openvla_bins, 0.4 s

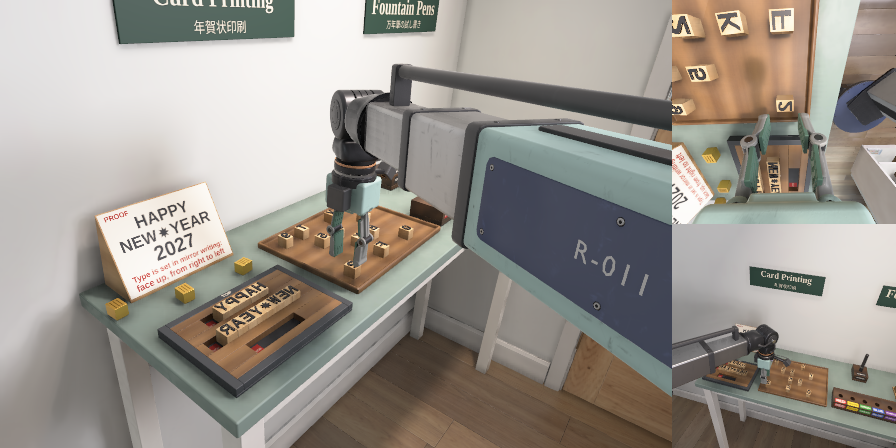R 20 45 756, -6 89 44, 80 31 -52, 36. Base. Camera 434, 5 -89 -44

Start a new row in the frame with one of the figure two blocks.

129 129 130 128 127 126 96 128 128 128
